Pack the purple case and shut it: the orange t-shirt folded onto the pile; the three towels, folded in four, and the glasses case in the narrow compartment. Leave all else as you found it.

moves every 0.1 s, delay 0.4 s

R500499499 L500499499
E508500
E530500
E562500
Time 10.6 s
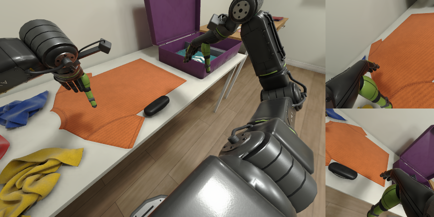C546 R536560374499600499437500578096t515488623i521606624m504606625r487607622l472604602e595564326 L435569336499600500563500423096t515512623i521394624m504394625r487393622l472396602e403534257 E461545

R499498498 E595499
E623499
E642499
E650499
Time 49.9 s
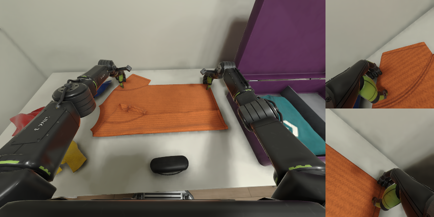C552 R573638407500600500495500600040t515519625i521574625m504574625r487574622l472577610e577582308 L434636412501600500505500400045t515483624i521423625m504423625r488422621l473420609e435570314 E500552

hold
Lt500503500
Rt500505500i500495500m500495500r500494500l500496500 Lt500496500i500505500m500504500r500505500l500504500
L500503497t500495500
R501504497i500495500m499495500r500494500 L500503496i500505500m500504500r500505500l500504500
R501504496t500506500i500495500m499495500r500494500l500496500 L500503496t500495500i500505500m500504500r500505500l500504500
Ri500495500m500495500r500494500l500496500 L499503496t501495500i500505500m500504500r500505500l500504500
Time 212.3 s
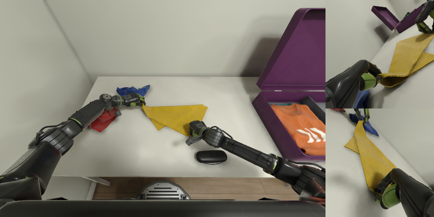C552 R544667333498600508473492596002t515529623i521545624m505547624r488547621l472549609e612603262 L465654380536590523424543452000t517443621i521430627m504439623r487440622l473438609e411598291 E500552

Rt504539482
hold
hold
hold
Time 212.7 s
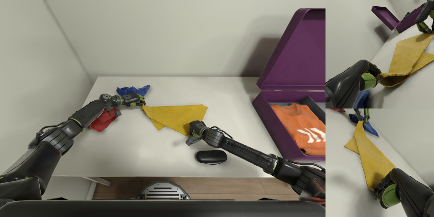C552 R544666333498600509473491596001t516530624i521546624m503546624r488547621l472549609e612603262 L465654380536590523424543452000t517443621i521430627m504439623r487440622l473438609e411598291 E500552

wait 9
R501497499 L500497498
R501491499 L500495497
R501483500 L499492495
R500477501 L499489493e488493497
R499474501501498501500 L498486492
R500472502503497501500 L498484492
R501472503504496501500 L498484492
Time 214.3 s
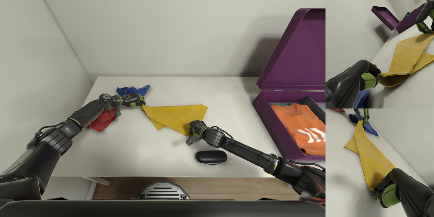C552 R544665333498600509473491596001t516531624i521547625m503546625r488547621l472549609e612603261 L465653379536590523424543452000t517443621i521430627m504439623r487440622l473438609e410598290 E500552

R500473504505495502500 L498482492
R500475505505494502500 L497482493
R500478505504495501500 L497483494
R500482505504496501500 L498485495
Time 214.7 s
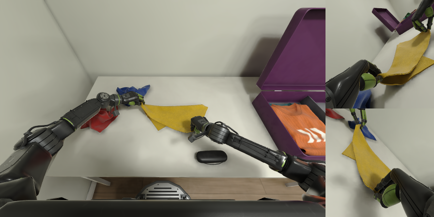C552 R544656334497599510472490595001t516531624i521547625m503546625r488547621l472549609e615599262 L465649377536590523424543452000t517443621i521430627m504439623r487440622l473438609e404595288 E500552

R500487503503497501500 L499489496
L500494497
R500497500
R500499499
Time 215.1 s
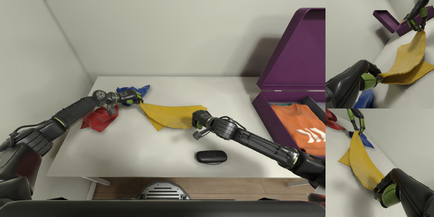C552 R544644337494598517465482592001t516531624i521547625m503546625r488547621l472549609e618594263 L464641374536590523424543452000t517443621i521430627m504439623r487440622l473438609e398591286 E500552

hold
hold
hold
hold
hold
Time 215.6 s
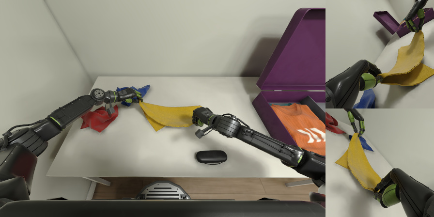C552 R544641338492598519463479590000t516531624i521548625m503546625r488547621l472549609e620593263 L464639373536590523424543452000t517443621i520430627m504439623r487440622l473438609e397590286 E500552

R502492500501499501500 L499492496500499500500
R504484501502497501500 L498485493501498499500
R507476501503495502500 L497477490501496499500e483485492
R508471501504494502500 L496472487501496498500e480481490
R510466502505493502500 L496467484502496498500
R510465503505493503500 L497467482502495498500
R509465502505493503500 L497466482502495498500
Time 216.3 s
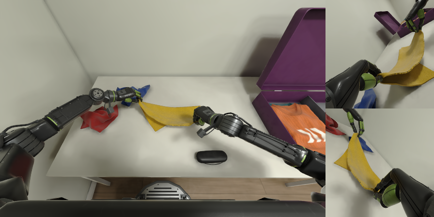C552 R544639338491598520462478590000t516531624i521548625m503546625r488547621l472549609e621590262 L463637372536590523424543451000t517443621i520430627m504439623r487440622l473438609e394589284 E500552

R509465502506492503500 L497466482502495497500
R508466501505493503500 L498467481501495498500
R508467501505494503500 L499467480501495499500
R507468500504494503500 L499467480500495499500
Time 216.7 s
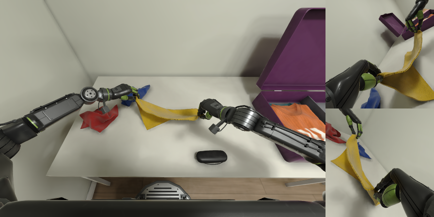C552 R548625340485595526454470584000t516532624i521548625m503546625r488547621l472549609e627580260 L462623366537589528429547447000t517443621i521430627m504439623r487440622l473438609e385579279 E500552

R507469500504494503500 L500468478500495499500
R507470500504494504500 L500469477500495500500
R506470500504495504500 L500469477500495500500
R505472500504495503500 L500471478499495499500
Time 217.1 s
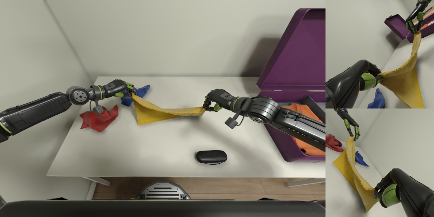C552 R552611342478592532447462576000t517532624i521548625m503546625r488547621l472549609e631570257 L461609358537587533435550443000t517443621i521430627m504439623r487440622l473438609e378569273 E500552

R504476499503495502500t503537482 L500475480499496499500
R503481499502496502500 L500481484500497500500
R502486499502498502500 L500486489500498500500
R501492499501499501500 L500493494
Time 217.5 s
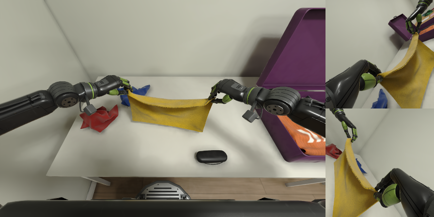C552 R554597342471589535444454569000t517532624i521549625m503546625r488547621l472549609e633562254 L461596349535586536439550439000t517443621i521430627m504439623r487440622l473438609e373563266 E500552

R500497499
L500499499
hold
hold
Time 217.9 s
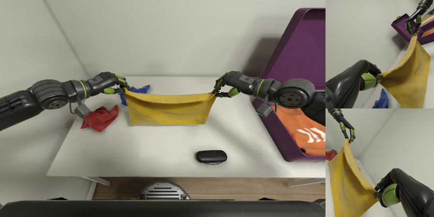C552 R556589343467587537442450564000t517532624i521549625m503546625r488547621l472549609e634559252 L461588342534586537442550436000t517443621i521430627m504439623r487440622l473438609e371560262 E500552

L500499499500499500500
hold
R500500498
hold
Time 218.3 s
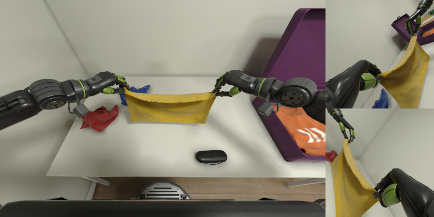C552 R556589343466587537442450564000t517532624i521549625m503546625r488547621l472549609e634559252 L461588342534586537443550435000t517443621i521430627m504439623r487440622l473438609e371560261 E500552

hold
hold
hold
hold
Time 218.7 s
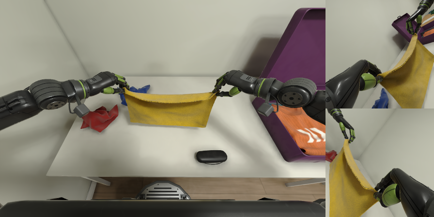C552 R556589343466587537442450564000t517532624i521549625m503546625r488547621l472549609e634559252 L461588342533587537443550435000t517443621i521430627m504439623r487440622l473438609e371560261 E500552

hold
hold
hold
hold
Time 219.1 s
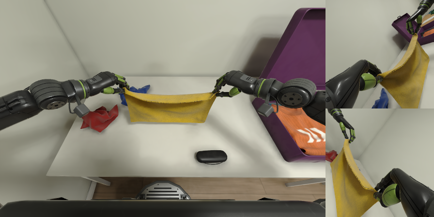C552 R556589343466587537442450564000t517532624i521549625m503546625r488547621l472549609e634559252 L461588342533587537443550435000t517443621i521430627m504439623r487440622l473438609e371560261 E500552

hold
hold
hold
hold
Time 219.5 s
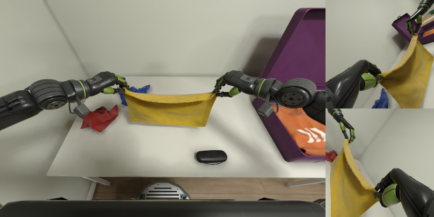C552 R556589343466587537442450564000t517532624i521549625m503546625r488547621l472549609e634559252 L461588342534587537443550435000t517443621i521430627m504439623r487440622l473438609e371560261 E500552

hold
hold
hold
hold
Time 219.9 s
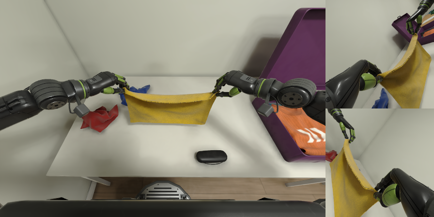C552 R556589343466587537442450564000t517532624i521549625m503546625r488547621l472549609e634559252 L461588342534587537443550435000t517443621i521430627m504439623r487440622l473438609e371560261 E500552

hold
hold
hold
hold
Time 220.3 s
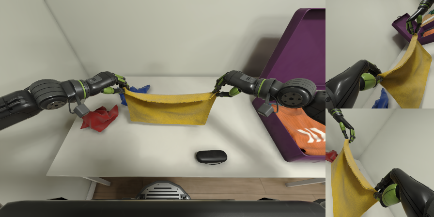C552 R556589343466587537442450564000t517532624i521549625m503546625r488547621l472549609e634559252 L461588342533587537443550435000t517443621i521430627m504439623r487440622l473438609e371560261 E500552

hold
hold
hold
hold
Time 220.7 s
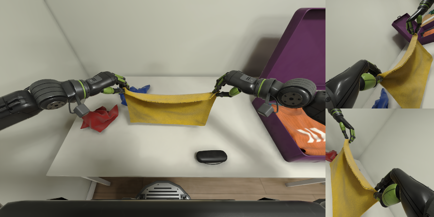C552 R556589343466587537442450564000t517532624i521549625m503546625r488547621l472549609e634559252 L461588342533587537443550435000t517443621i521430627m504439623r487440622l473438609e371560261 E500552

hold
hold
hold
hold
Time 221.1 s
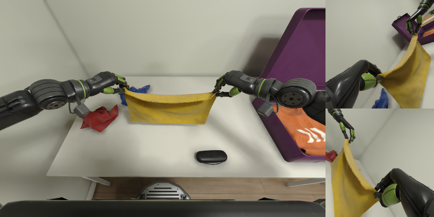C552 R556589343466587537442450564000t517532624i521549625m503546625r488547621l472549609e634559252 L461588342533587537443550435000t517443621i521430627m504439623r487440622l473438609e371560261 E500552

hold
hold
hold
hold
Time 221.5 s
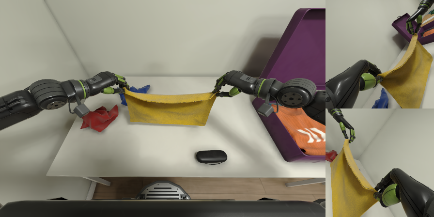C552 R556589343466587537442450564000t517532624i521549625m503546625r488547621l472549609e634559252 L461588342533587537443550435000t517443621i521430627m504439623r487440622l473438609e371560261 E500552

hold
hold
hold
hold
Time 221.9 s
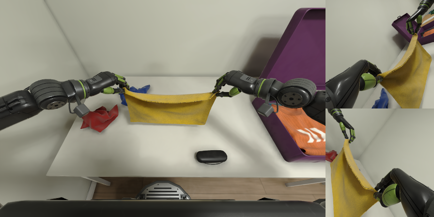C552 R556589343466587537442450564000t517532624i521549625m503546625r488547621l472549609e634559252 L461588342533587537443550435000t517443621i521430627m504439623r487440622l473438609e371560261 E500552

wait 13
R500499498 L500499497
R500501493 L500501493
R500504487 L499504487
R500509482 L500508482
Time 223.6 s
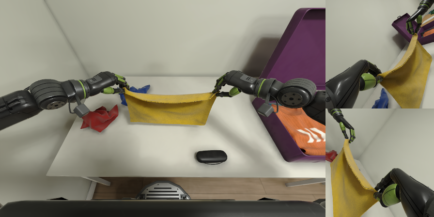C552 R556589343466587537442450564000t517532624i521549625m503546625r488547621l472549609e634559252 L461588342533587537443550435000t517443621i521430627m504439623r487440622l473438609e371560261 E500552

R500513479 L500511479
R500516479 L500516479
R500519481 L499519481
R500522485 L500521484
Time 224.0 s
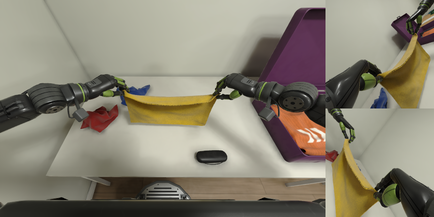C552 R556590339466587537442450564000t517532624i521549625m503546625r488547621l472549609e635558249 L461589338533586537443550435000t517443621i521430627m504439623r487440622l473438609e371560259 E500552

R501524489 L500523488
R500526493 L500526492
R500526497 L500526496
R499525505 L500525504e503510507
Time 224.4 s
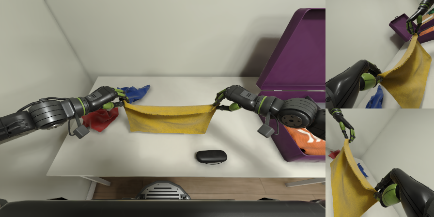C552 R556598331466586537442450564000t517532624i521549625m503546625r488547621l472549609e636554244 L461596331533586537443550435000t517443621i521430627m504439623r487440622l473438609e369560254 E500552

R499523513 L500523513
R499521518e497518518 L500521518
R500520520e497513520 L500521519
R500518520e495511521 L499520519
